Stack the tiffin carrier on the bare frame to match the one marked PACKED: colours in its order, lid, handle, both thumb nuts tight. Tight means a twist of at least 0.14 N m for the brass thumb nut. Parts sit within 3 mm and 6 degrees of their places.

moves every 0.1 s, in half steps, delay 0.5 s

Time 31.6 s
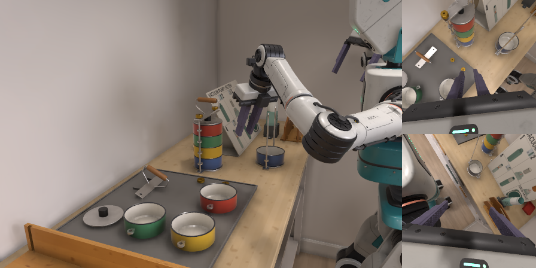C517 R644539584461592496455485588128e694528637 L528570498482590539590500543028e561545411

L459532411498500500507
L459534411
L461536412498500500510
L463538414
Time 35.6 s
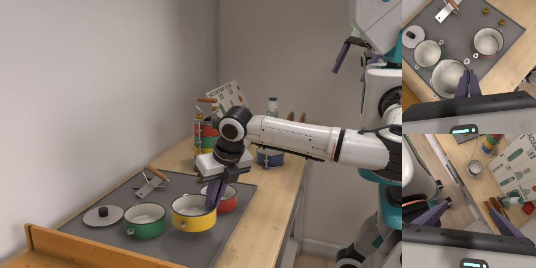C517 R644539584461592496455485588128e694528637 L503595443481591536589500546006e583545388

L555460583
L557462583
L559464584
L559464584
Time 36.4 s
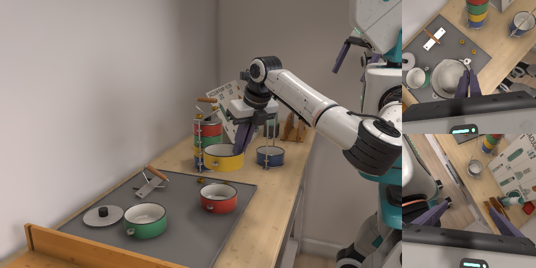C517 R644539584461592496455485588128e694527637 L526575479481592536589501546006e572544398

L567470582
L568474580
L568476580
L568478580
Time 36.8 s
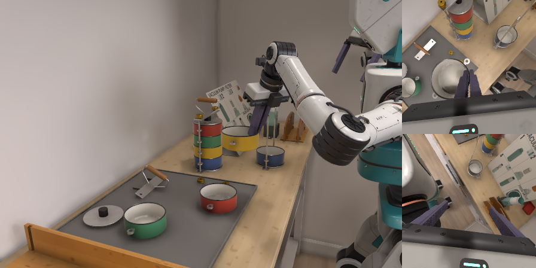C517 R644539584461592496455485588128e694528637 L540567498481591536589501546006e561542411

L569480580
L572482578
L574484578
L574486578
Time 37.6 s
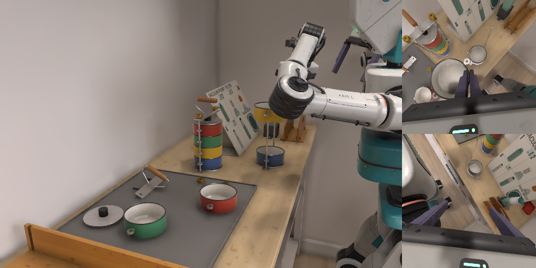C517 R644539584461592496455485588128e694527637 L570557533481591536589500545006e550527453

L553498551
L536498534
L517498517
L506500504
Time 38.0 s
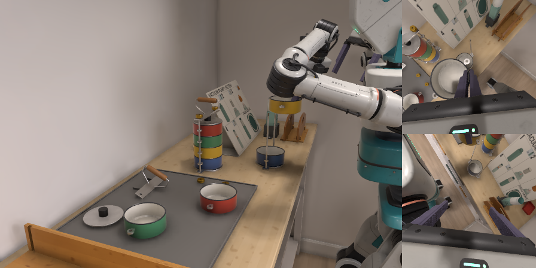C517 R644539584461592496455485588128e694527637 L587556550481592536589500545006e555519475

hold
hold
L477500509
L457504518
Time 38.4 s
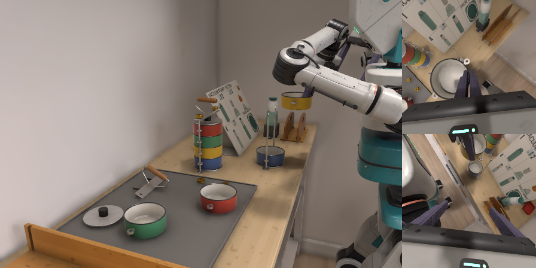C517 R644539584461592496455485588128e694528637 L597555560481591536589500545006e560516484

L443508523
L438508526
L436508526502500502500
L440512525
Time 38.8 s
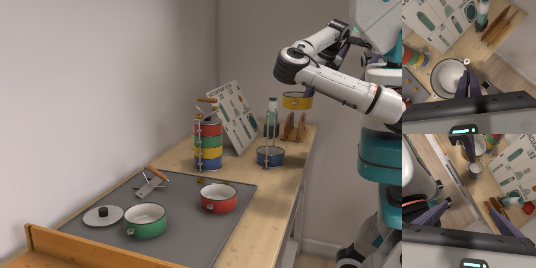C517 R644539584461592496455485588128e694528637 L597555561482591537589500545006e559517484

L457520518
L477530509
L492530504
L500526500
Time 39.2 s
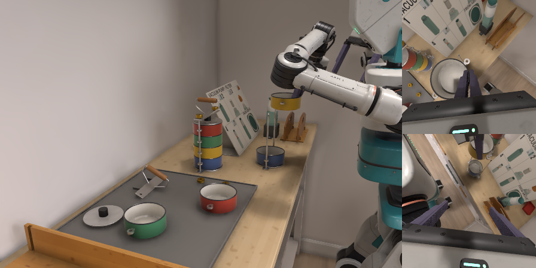C517 R644539584461592496455485588128e694528637 L584557566482591536589500545006e557521482

L502524500
L502522500
L500530500
L500542500
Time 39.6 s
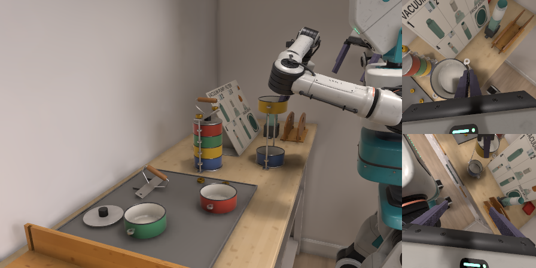C517 R644539584461592496455485588128e694528637 L576562570482591537589500545006e556524481

L500556500
L500564500
L500570498
L500570498
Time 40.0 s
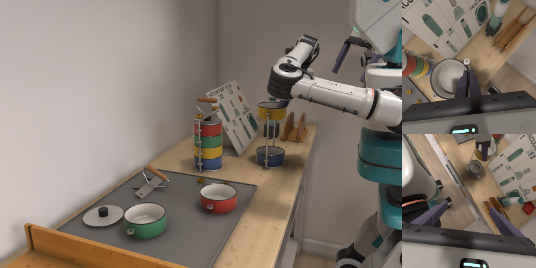C517 R644539584461592496455485588128e694528637 L576567570481591537589500545006e555527481

L500570500
L500566500
L500552500
L502538500
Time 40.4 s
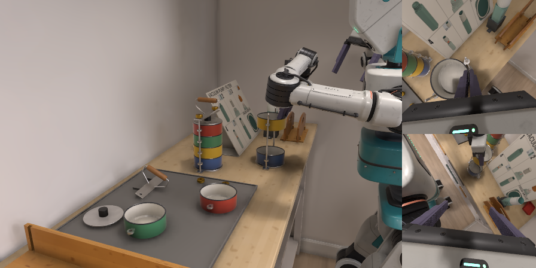C517 R644539584461592496455485588128e694528637 L576581570481591537589500545006e553535480

L502528498
L500520500
L500510500
hold
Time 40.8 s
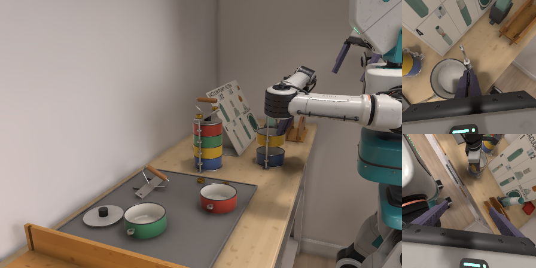C517 R644539584461592496455485588128e694528637 L576595570481591537589500545006e552542479

hold
L500502500500500500522
hold
hold
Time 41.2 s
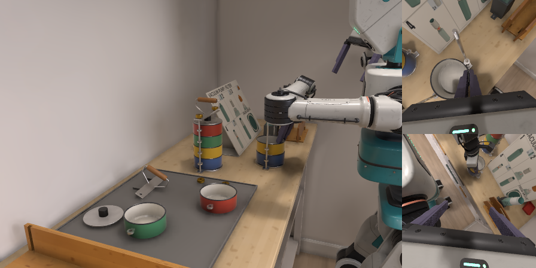C517 R644539584461592496455485588128e694528637 L576602570481591537589500545006e552545479

hold
hold
hold
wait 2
L498476500
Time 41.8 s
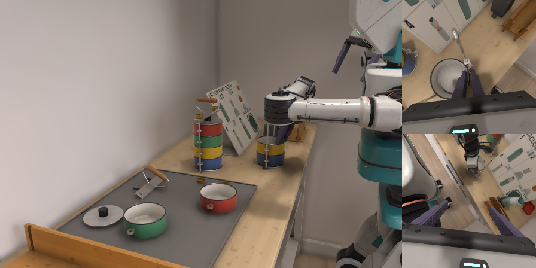C517 R644539584461592496455485588128e694528637 L576602570481591537589500545024e553546480

L498450500
L500424500
L500406500
L500398500
L498396498
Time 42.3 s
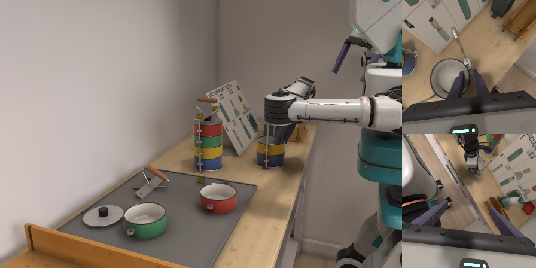C517 R644539584461592496455485588128e694528637 L576601570481591537589500545028e552545479

L490396491
L479404483
L454434463
L431466444502500500500
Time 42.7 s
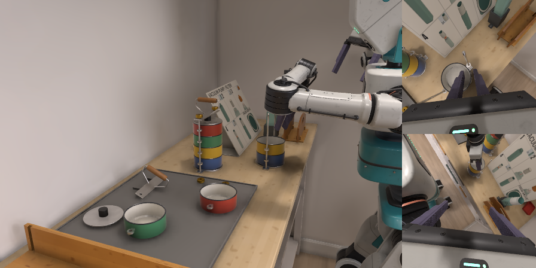C517 R644539584461592496455485588128e694528637 L576581570481591537589500545028e553534480

L420488433
L418498431
L418502433
L418506431
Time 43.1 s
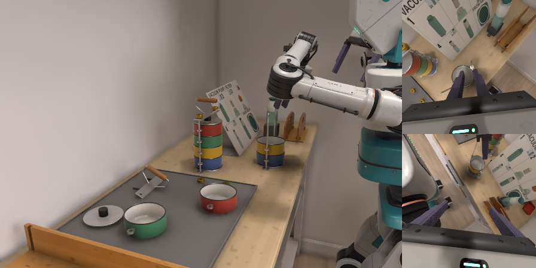C517 R644539584461592496455485588128e694528637 L573562567481591537589500545028e554526479

L420510429
L422512427
L424514428502500502500
L426518426
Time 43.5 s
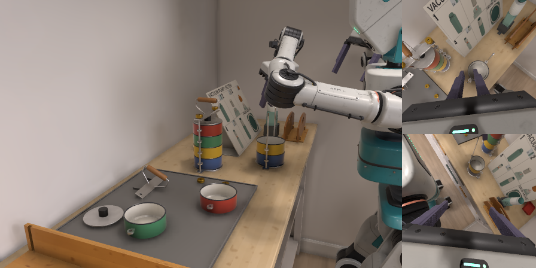C517 R644539584461592496455485588128e694528637 L553560550481591538589500545028e549529458

L426520426
L428522426
L430524424
L428524424e519510447
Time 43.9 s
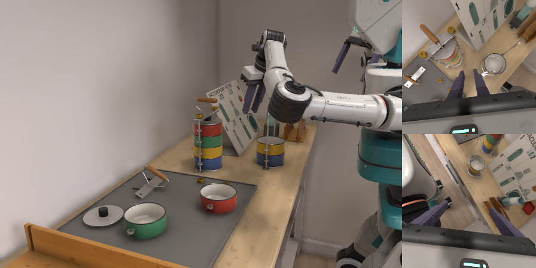C517 R644539584461592496455485588128e694528637 L538562536481590538590499545028e549533445

L428524424502498500500
L430522424
L430524424500500502500
L432526424500500502503
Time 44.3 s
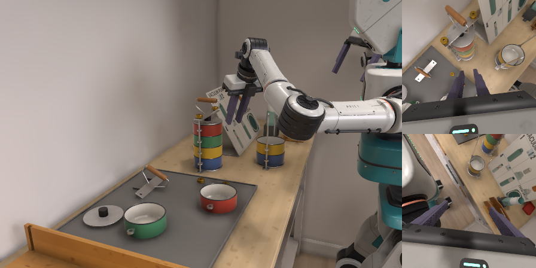C517 R644539584461592496455485588128e694528637 L522567520481590539590500544028e552539430

L434528422
L434528422500500500505
L436530420
L437532418500500502500
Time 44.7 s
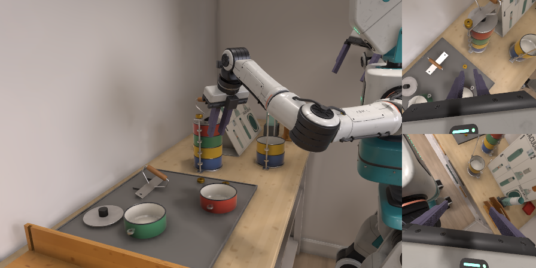C517 R644539584461592496455485588128e694528637 L506572503481590540589499545028e556542419

L439534418
L440536420500500502505
L442536421
L444540425
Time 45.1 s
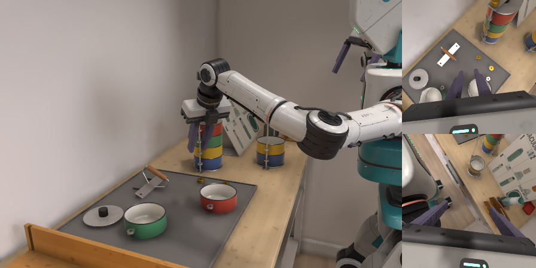C517 R644539584461592496455485588128e694528637 L491578485481589541590499544033e559544414

L456554437
L466564456
L481560477
L492544492500498502503
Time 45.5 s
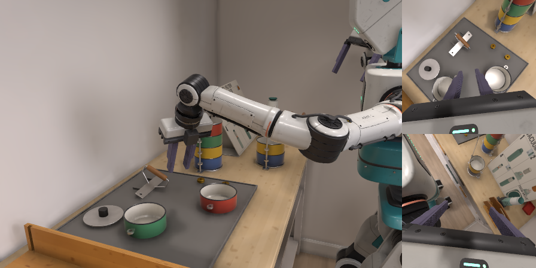C517 R644539584461592496455485588128e694528637 L478586467481589541590499544038e559546414

L498524498
hold
hold
L500498500498500500503
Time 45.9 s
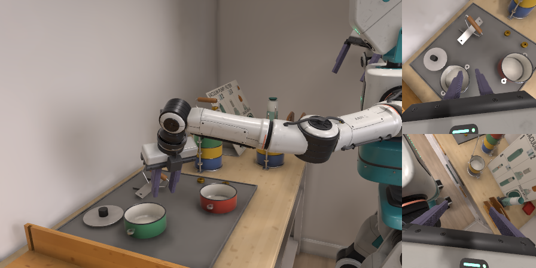C517 R644539584461592496455485588128e694528637 L469598455481589541590499544038e557548418

hold
L500500500
hold
hold
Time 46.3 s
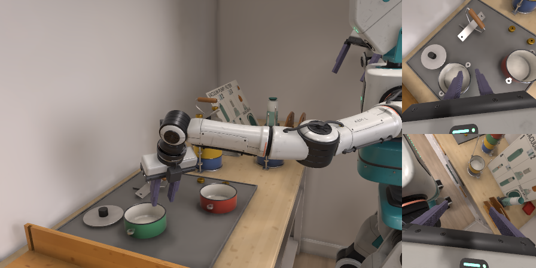C517 R644539584461592496455485588128e694528637 L469602454480589541589500545041e557551418

L500514500
L502526500502500500500
L502534500
L500536500
L500532502
L500526500
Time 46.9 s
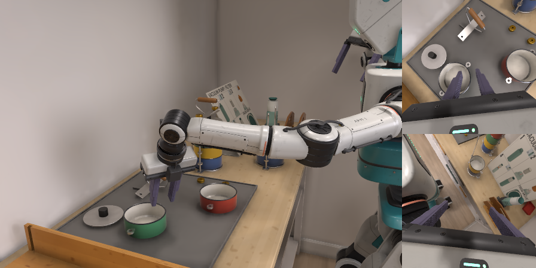C517 R644539584461592496455485588128e694528637 L469603454480589541589500545041e557551418

L500514500
L500504500
hold
L500500500500500500460
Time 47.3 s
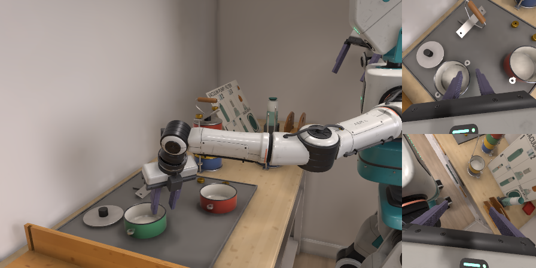C517 R644539584461592496455485588128e694528637 L469610454480589541590500545041e557554418

hold
hold
hold
hold
hold
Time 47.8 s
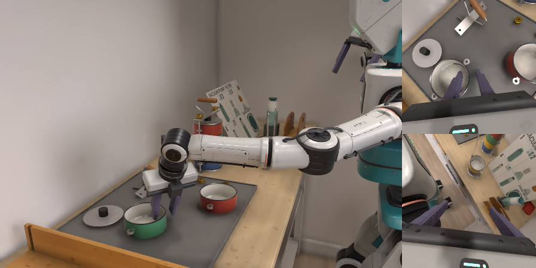C517 R644539584461592496455485588128e694528637 L469613454480589541590500545041e557555418

hold
hold
L500478500
L500454500
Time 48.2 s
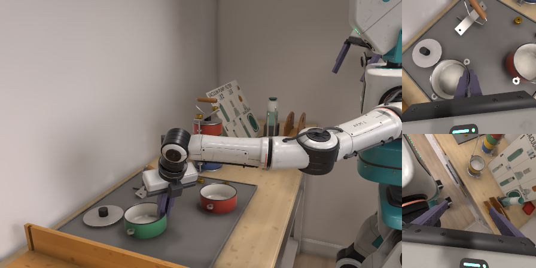C517 R644539584461592496455485588128e694528637 L469613454480589541590500545006e557555418

L504426506
L511410515
L528412530
L543426547
L555438559
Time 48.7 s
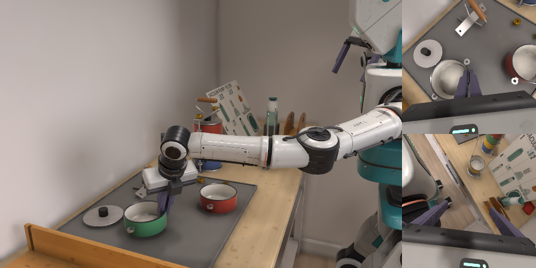C517 R644539584461592496455485588128e694528637 L469608454480589541589499545006e557553418

L560448566
L562452570e511488483
L564454570e507484488
L566456568
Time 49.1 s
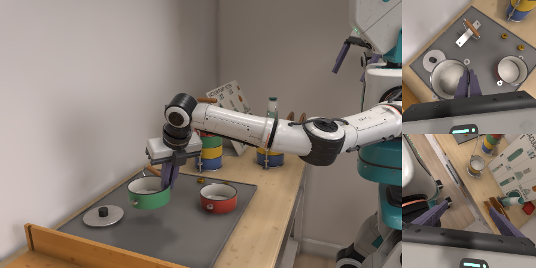C517 R644539584461592496455485588128e694528637 L475590461479589541589500545006e559547414

L566458568
L566460568
L568462568
L570464566
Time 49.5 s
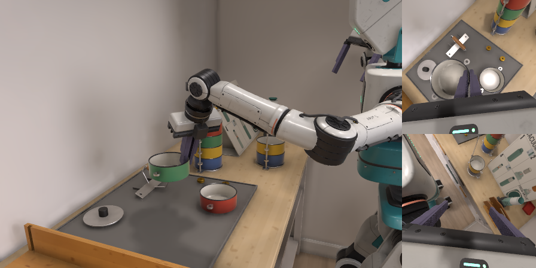C517 R644539584461592496455485588128e694528637 L488579476479589541589500545006e562545409

L572468564
L574472566
L576472565
L576474565
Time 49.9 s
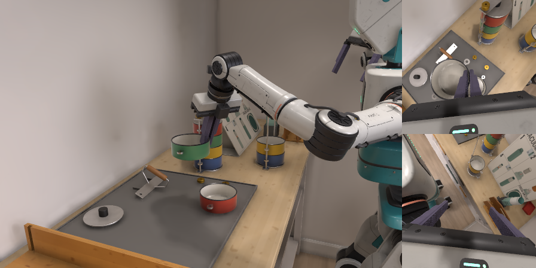C517 R644539584461592496455485588128e694528637 L503571491479589541589500545006e561543411

L576474565
L576476565e481476543
L578478565e483470545
L581482563e483474551
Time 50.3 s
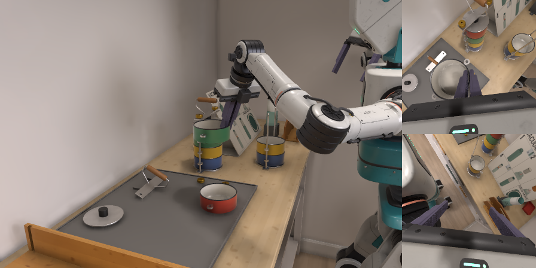C517 R644539584461592496455485588128e694528637 L518565503480589541589500545006e559541414

L581484563
L579484563
L581486561
L583490559
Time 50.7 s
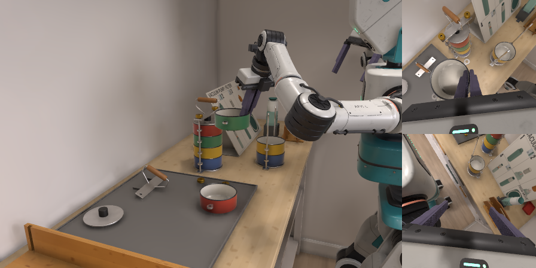C517 R644539584461592496455485588128e694528637 L535560518480589541589500545006e555537423

L583492559
L583494559
L585496559
L585498557502502500500
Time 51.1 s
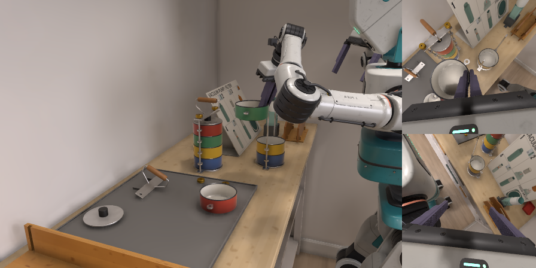C517 R644539584461592496455485588128e694527637 L555556533480589541589500545006e550529440

L585500555
L581502553
L575504550
L560502538
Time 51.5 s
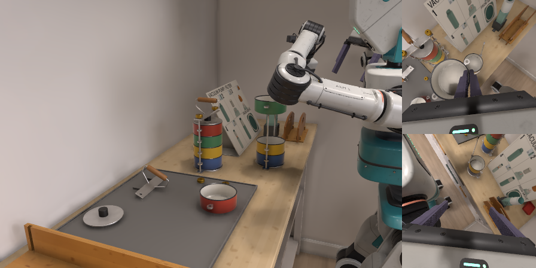C517 R644539584461592496455485588128e694527637 L571555545480589541589500545006e550524454

L539502524
L517500511
hold
hold
